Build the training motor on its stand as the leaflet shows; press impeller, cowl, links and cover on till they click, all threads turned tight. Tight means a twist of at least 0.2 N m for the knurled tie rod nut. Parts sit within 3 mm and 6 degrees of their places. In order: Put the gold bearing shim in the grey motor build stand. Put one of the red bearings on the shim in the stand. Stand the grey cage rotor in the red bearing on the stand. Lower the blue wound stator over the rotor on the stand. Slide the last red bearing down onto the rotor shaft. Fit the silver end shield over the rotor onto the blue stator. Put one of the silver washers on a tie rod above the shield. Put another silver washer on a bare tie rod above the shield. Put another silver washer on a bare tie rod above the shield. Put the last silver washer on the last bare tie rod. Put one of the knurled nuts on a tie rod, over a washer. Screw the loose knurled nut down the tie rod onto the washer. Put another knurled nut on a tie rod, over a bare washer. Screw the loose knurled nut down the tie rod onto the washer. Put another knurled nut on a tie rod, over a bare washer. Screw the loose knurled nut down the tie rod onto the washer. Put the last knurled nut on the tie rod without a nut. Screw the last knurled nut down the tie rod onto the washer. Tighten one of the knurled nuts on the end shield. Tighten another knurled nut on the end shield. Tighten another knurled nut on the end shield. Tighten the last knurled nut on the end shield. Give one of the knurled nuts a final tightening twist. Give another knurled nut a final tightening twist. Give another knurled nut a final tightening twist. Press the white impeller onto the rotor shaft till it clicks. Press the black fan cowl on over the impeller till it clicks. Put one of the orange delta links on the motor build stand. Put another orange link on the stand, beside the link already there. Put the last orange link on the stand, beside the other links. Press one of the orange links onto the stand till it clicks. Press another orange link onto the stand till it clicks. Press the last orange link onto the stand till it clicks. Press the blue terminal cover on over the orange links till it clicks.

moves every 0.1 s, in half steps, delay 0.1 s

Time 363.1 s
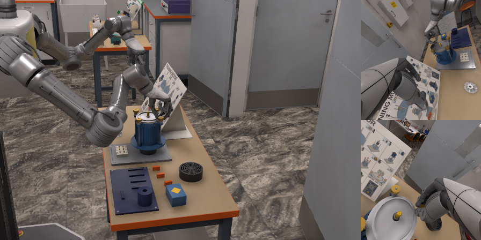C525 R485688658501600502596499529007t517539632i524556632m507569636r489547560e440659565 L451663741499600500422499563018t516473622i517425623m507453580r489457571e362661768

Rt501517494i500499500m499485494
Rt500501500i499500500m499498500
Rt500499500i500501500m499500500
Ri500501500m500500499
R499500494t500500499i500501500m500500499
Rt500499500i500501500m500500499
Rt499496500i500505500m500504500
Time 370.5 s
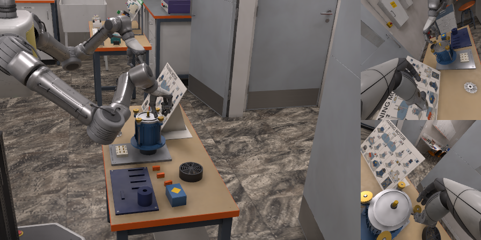C525 R485683656500600501577500564029t515528634i525573635m507573635r489544570e443650555 L451663741499600500422499563018t516473622i517425623m507453580r489457571e362661768

R491482494500470500500
R489492496500466500500
R487496495500466500500
R487496495500464500500
R487496495502464500500
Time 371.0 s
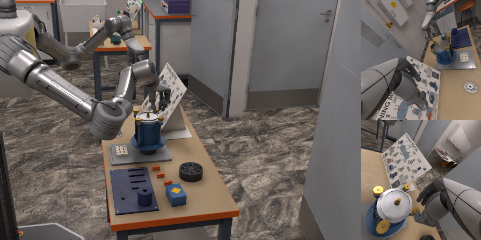C525 R483679656500600500557500582029t515528634i525573635m507573635r489544571e445643550 L451663741499600500422499563018t516473622i517425623m507453580r489457571e362661768

R487496495502464500500
R487498493500464500500
R487498495500464500500
R487496495500464500500
R487496493500466502500
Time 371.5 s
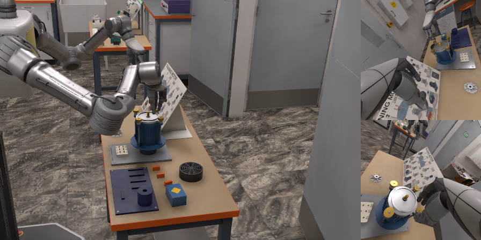C525 R480678655500600500526500597029t515528634i525573635m507573635r489544571e447637547 L451663741499600500422499563018t516473622i517425623m507453580r489457571e362661768

R487496495500466502500e512472503
R487496495500464500500
R487496495500464500500
R487496495500464500500
R487498495500464502500
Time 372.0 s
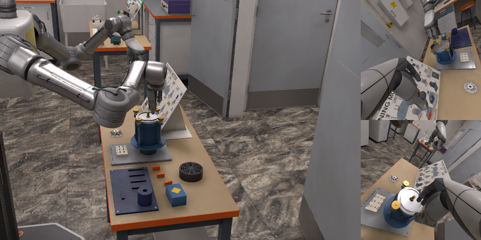C525 R477678654500600500493500600029t515528634i525573635m507573635r489544571e449630547 L451663741499600500422499563018t516473622i517425623m507453580r489457571e362661768

R487496495500464502500
R487496495500464500500
R487498495500464500500
R487498495500466500500
R487496495500466500500
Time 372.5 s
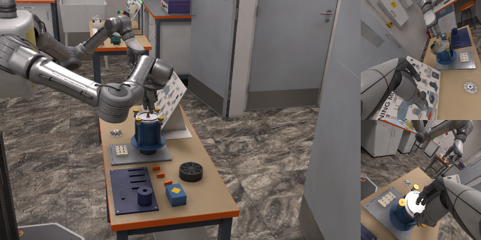C525 R474678653500600500460500592029t515528634i525573635m507573635r489544571e451628551 L451663741499600500422499563018t516473622i517425623m507453580r489457571e362661769

R487496495500464500500
R487496495500464500500
R487496495500464500500
R487496495498464500500
R487498495498464500500
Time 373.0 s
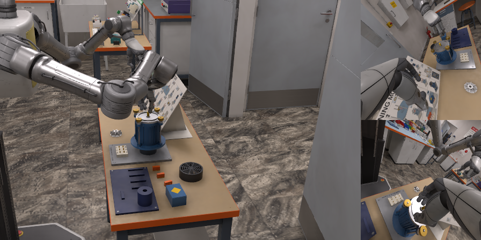C525 R470677652500600501432500573029t515528634i525573635m507573635r489544571e453627557 L451663741499600500422499563018t516473622i517425623m507453580r489457571e362661769

R487498495500466502500
R487496495500466502500
R487496493500464500500e510488531
R487498495500464500500
R487498495498464500500
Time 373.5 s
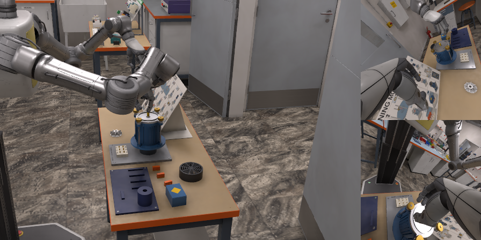C525 R467677651500600500412499547029t515528634i525573635m507573635r489544571e456626564 L451663741499600500422499563018t516473622i517425623m507453580r489457571e362661769

R487496495498464500500
R487496495500464500500
R487498495500466500500
R487500493500466500500
R487504495500468500500
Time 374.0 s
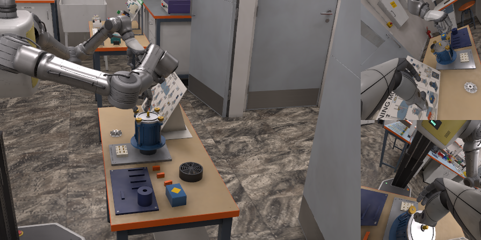C525 R464676651500600500401500515029t515528634i525573635m507573635r489544571e457624571 L451663741499600500422499563018t516473622i517425623m507453580r489457571e362661769

R489512496500474500500
R493528496498486500500
R497534497498494500500
R499522496
hold
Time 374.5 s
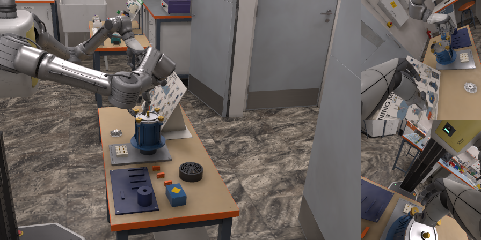C525 R462682650499600499400499495029t515528634i525573635m507573635r489544571e457627575 L451663741499600500422499563018t516473622i517425623m507453580r489457571e362661769

hold
hold
hold
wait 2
R498510500502504498500
R498520500502508498500
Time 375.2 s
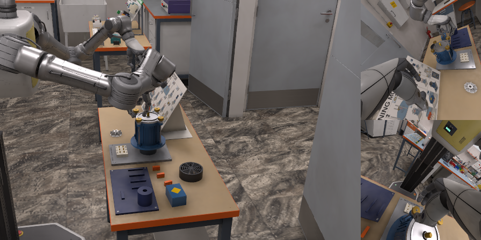C525 R463683650500600500400500496029t515528634i525573635m507573635r489544571e456627575 L451663741499600500422499563018t516473622i517425623m507453580r489457571e362661769

R498524500502508498500
R498520500500506500500i500499500m500498500
R498510498500502500500t500503501i500496500m500495500
R498502498m500495500
R498498498500496498500t501504500i500496500m500495500
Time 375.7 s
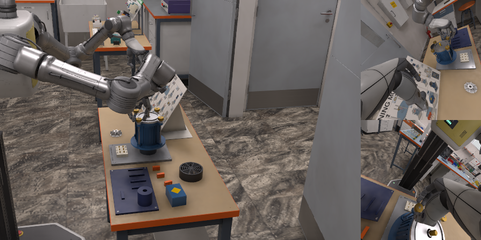C525 R463688650500600500400500500025t515529634i525571635m507570635r489544571e455631575 L451663741499600500422499563018t516473622i517425623m507453580r489457571e362661769

R497498497t501505500i500496500m500495500e503492507
R497498497500496500500t501505500i500496500m500499500
Rt500499500i500496500
R498500498502496500500t501508498i500497499m500495498
Rt502523492i498491497m499488495r500500497
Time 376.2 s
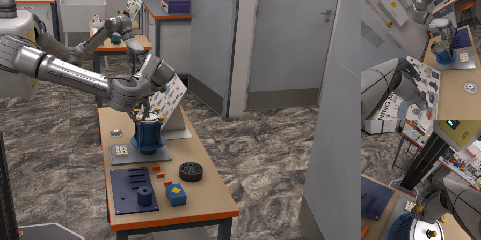C525 R462688651500600500400500497019t515531635i526567636m507567636r489544571e456630575 L451663741499600500422499563018t516473622i517425623m507453580r489457571e362661768

R498498498500498500500t503529489i498488495m499485493
Rt503528489m499487494r500500497
Rt503529489i498486495m500486494r500500497
Rt503532486i497485494m500484492r500500497
Rt504536484i497483493m499482491r500500497
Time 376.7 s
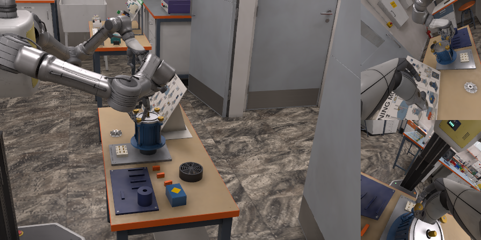C525 R463688651500600501400500496015t516534634i526566635m507565635r489544567e456630576 L451663741499600500422499563018t516473622i517425623m507453580r489457571e362661768

Rt504535485i497484494m498483492r500501497
R497498495500510500500t504536484i497483494r500501497
R497498497500528500500t504537482i496482493m501483491r500501497
R497498497500542500500t504538482
R497498495500546500500t504538483r500501498
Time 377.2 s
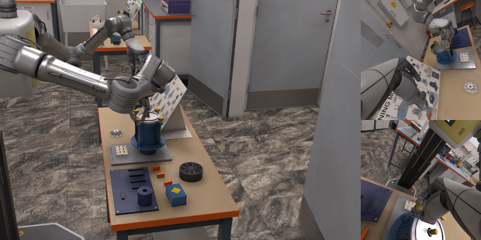C525 R463688651500600500400500509015t516534634i525566635m507564635r489545562e455630573 L451663741499600500422499563018t516473622i517425623m507453580r489457571e362661768

R497498493500538500500t504538482
R497498493502528500500t504538482i498483493r500501499
R497498493502520500500t504539482
R497498493500518500500t504539482m496482491
R497498493500518500500t505539482
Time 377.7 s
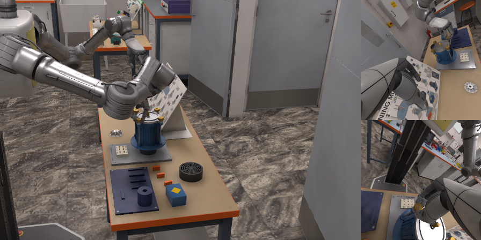C525 R463688651500600501406500535015t516534634i527565635m510565635r489546560e454632566 L451663741499600500422499563018t516473622i517425623m507453580r489457571e362661769

R497498493500516500500t505538482
R495498493500522500500t505538482m499484492
R493498492500536500500t505538482i495482492m500487493
R493498492500544500500t504537482e490504461
R493498492500546500500t505538482e488502459
